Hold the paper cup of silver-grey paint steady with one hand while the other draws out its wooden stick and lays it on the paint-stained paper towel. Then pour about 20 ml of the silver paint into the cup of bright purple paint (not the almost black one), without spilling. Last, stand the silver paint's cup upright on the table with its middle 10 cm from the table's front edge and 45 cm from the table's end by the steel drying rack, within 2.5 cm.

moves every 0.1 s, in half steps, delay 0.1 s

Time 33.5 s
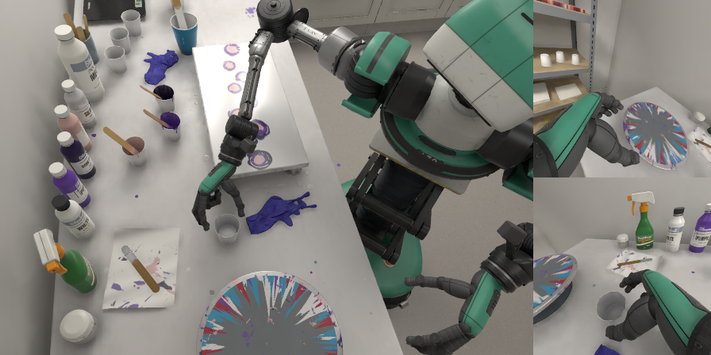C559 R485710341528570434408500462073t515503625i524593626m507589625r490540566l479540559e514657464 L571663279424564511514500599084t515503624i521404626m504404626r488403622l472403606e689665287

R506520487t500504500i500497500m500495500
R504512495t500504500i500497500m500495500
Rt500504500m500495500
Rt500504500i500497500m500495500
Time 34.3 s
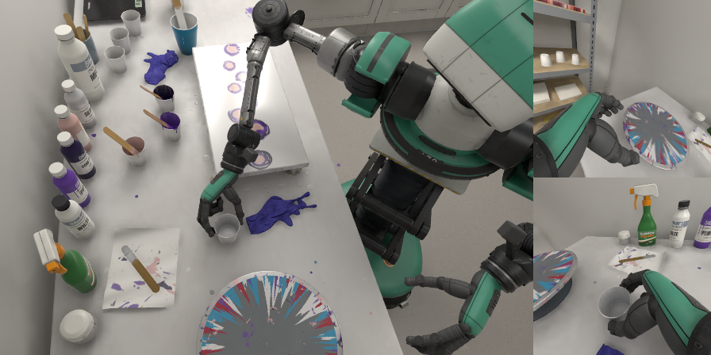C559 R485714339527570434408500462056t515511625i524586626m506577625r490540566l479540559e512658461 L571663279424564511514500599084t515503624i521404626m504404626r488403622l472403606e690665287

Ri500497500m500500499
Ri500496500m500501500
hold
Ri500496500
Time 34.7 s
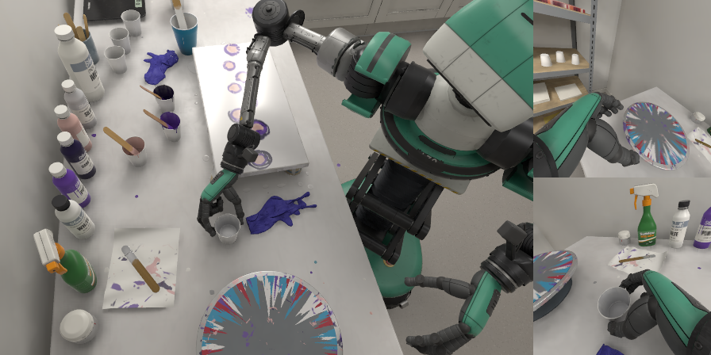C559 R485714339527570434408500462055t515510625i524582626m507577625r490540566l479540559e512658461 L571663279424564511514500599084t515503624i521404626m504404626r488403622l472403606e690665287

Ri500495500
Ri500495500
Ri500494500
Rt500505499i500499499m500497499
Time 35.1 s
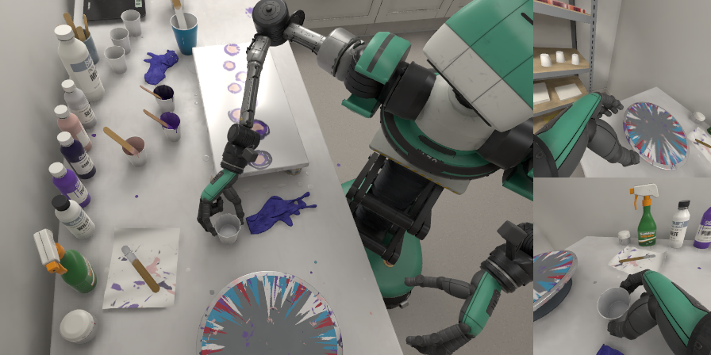C559 R485714339527570434408500462053t515509625i524578626m507577626r490540566l479540559e512658461 L571663279424564511514500599084t515503624i521404626m504404626r488403622l472403606e690665287

Rt500509499i500498499m500496499r500500497l500500498
R500496500
R500482500t501508500i499495500m500496500r500500497l501500497e508506506
R500462500r500500497
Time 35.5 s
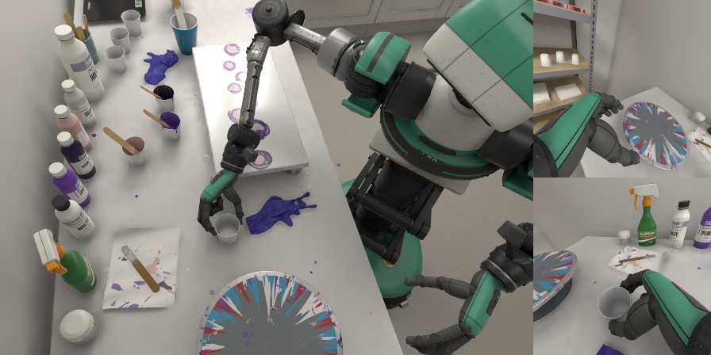C559 R485713339527570434408500462050t515512624i524578625m507576625r490540563l478540557e512658461 L571663279424564511514500599084t515503624i521404626m504404626r488403622l472403606e690665287

R500440500r500500497l501501498
R499426502m500496499r500500497l500500498 L502498501
R494418508500502500500
R488420521503504499500r500501498l500500498
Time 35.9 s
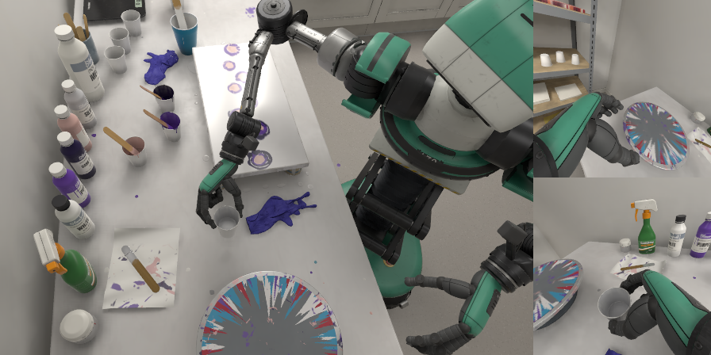C559 R485701339527570434407500462048t515512624i523577626m507574625r490540560l479540555e514658463 L571663279424564511514500599084t515503624i521404626m504404626r488403622l472403606e689665287

R473440551506508501500
R458464580510510502500e546508540
R447482597512512503500r499501499l500501499e553510543
R445486600512514503500e554508541
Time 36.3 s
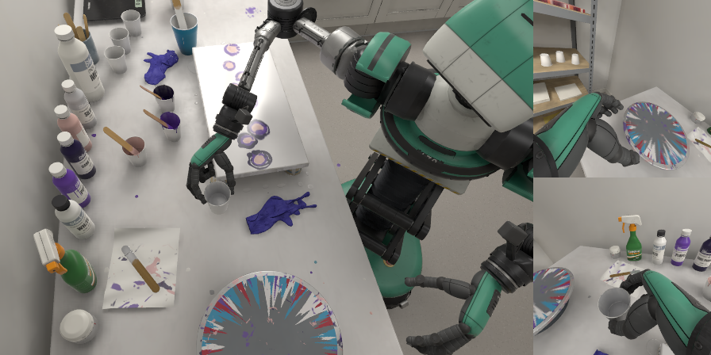C559 R479690351523573436405501468048t515513624i523577626m507574625r490541559l479540553e520658469 L571663279424564511514500599084t515503624i521404626m504404626r488403622l472403606e690665287

R444492602514514504500e549506533
R444488602514514504500
R444492602514514504500
R444490602512516503500
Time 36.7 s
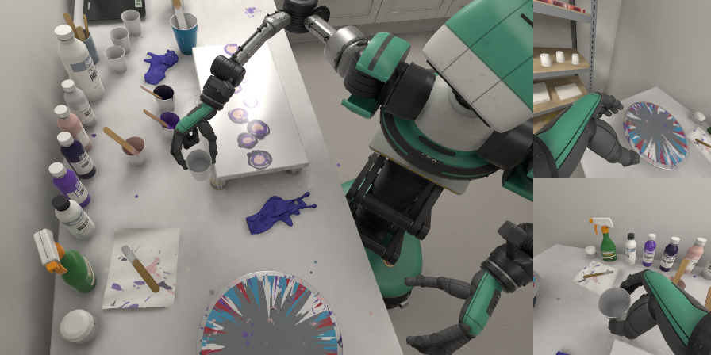C559 R467688372514579441403501478048t515513624i523577626m507574625r490541558l478541552e530659477 L571663279424564511514500599084t515503624i521404626m504404626r488403622l472403606e690665287

R446490603514516504500e532502516
R447490601514516504500e524504510
R452494604516518503500e524498510
R460498607520520504500e527492512
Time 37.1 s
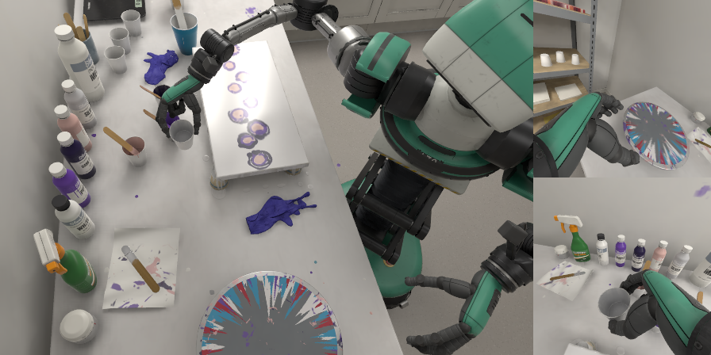C559 R455687393506585447401500489048t515513624i523576626m507574625r490541558l478541552e537659480 L571663279424564511514500599084t515503624i521404626m504404626r488403622l472403606e690665287

R469502611524524506500
R474502609524526506500
R476504610524528506500
R476504603524526506500e525488509
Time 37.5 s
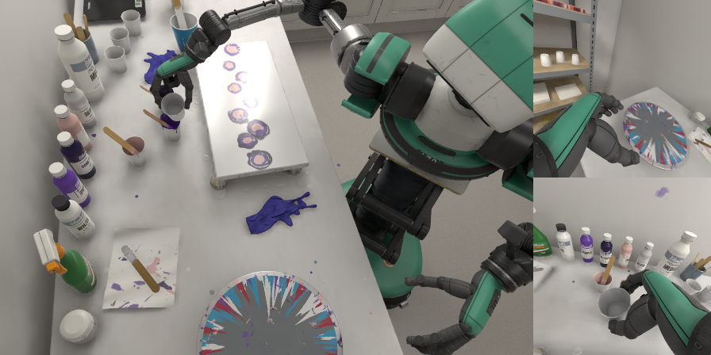C559 R448688416495592461400497506047t515513624i523576626m507574625r490541558l478541552e543657483 L571663279424564511514500599084t515503624i521404626m504404626r488403622l472403606e690665287

R480504585519522506500
R485504563514516504500
R493502536508510501500
R497500512
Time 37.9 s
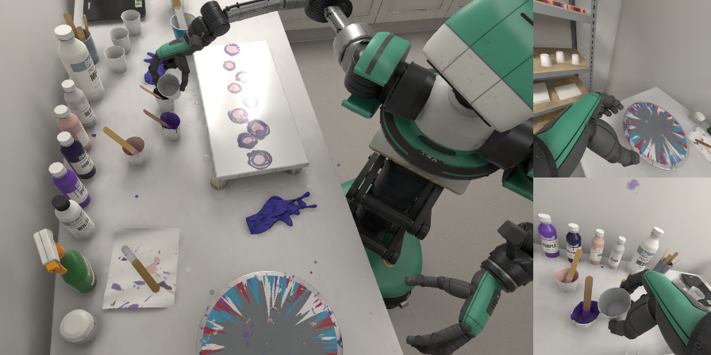C559 R443689433487595473402492519047t515513624i523576626m507574625r490541558l478541552e547655484 L571663279424564511514500599084t515503624i521404626m504404626r488403622l472403606e690665287

R500498500502500501500
hold
hold
hold
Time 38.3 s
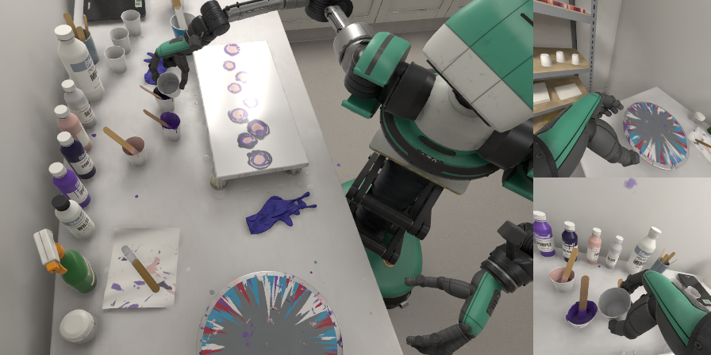C559 R443689434486596474402491520047t515513624i523576626m507574625r490541558l478541552e548654484 L571663279424564511514500599084t515503624i521404626m504404626r488403622l472403606e690665287

hold
hold
hold
R500500500
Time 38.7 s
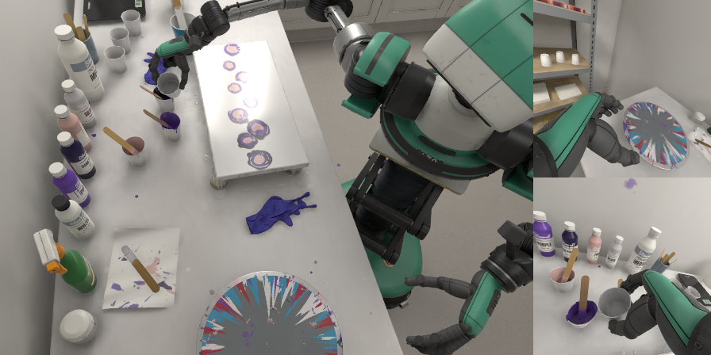C559 R443689434486596474402491520047t515513624i523576626m507574625r490541558l478541552e548654484 L571663279424564511514500599084t515503624i521404626m504404626r488403622l472403606e690665287

hold
hold
hold
hold
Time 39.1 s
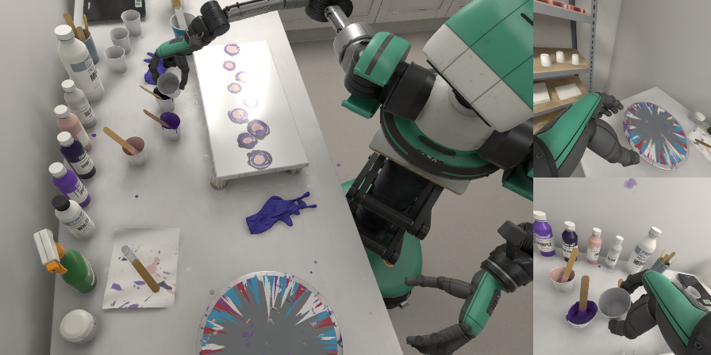C559 R443689434486596474402491520047t515513624i523576626m507574625r490541558l478541552e548654484 L571663279424564511514500599084t515503624i521404626m504404626r488403622l472403606e690665287

hold
hold
hold
hold
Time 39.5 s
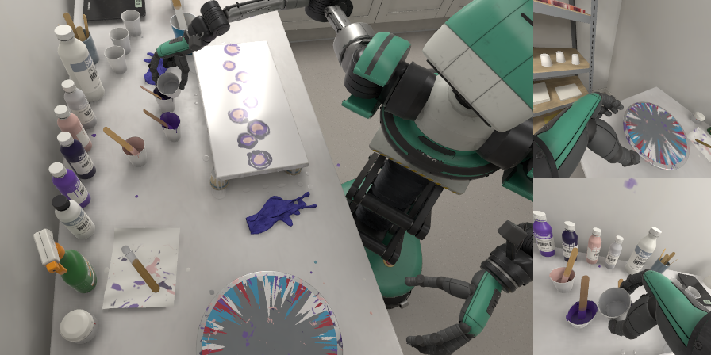C559 R443689434486596474402491520047t515513624i523576626m507574625r490541558l478541552e548654484 L571663279424564511514500599084t515503624i521404626m504404626r488403622l472403606e690665287

R501504494509500500500
R500510485521500498500
R502516477531500498500
R501518474538500499500
